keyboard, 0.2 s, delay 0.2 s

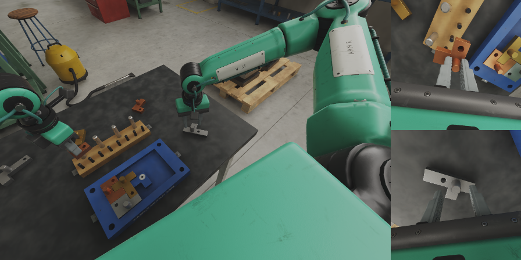R -11 505 421, -1 100 1, -97 -1 -24, 45. L -363 428 254, -1 100 1, 89 1 -46, 15. Base. Camera 570, 0 79 61, 100 0 0

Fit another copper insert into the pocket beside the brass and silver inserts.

L> d43 f3 s20 e3 x15
